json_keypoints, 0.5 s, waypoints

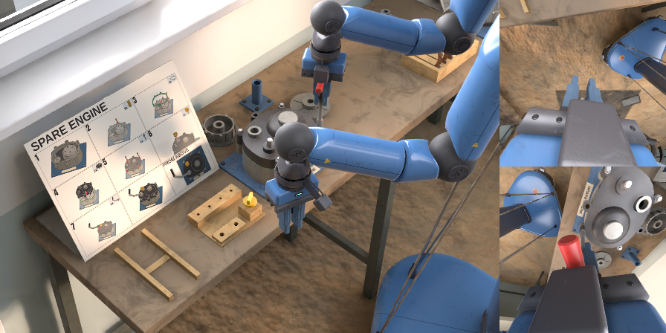R 452 -28 211, 0 0 -100, 100 2 0, 10. L 441 355 187, 0 0 -100, -74 -67 0, 19. Base. Camera 245 1430 1402, 18 -70 -70, -97 -25 0
{"right": {"points": [451.5, -27.8, 330.7, 436.8, -27.9, 210.7, 466.3, -27.3, 210.7]}, "left": {"points": [441.1, 354.8, 306.7, 426.6, 342.0, 186.7, 455.1, 368.0, 186.7]}, "base": [0.0, 0.0, 0.000]}

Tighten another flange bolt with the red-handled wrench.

{"right": {"points": [450.1, -28.5, 330.5, 445.6, -37.5, 210.5, 454.1, -19.3, 210.5]}, "left": {"points": [441.0, 354.8, 306.8, 426.5, 342.0, 186.8, 455.0, 368.0, 186.8]}}
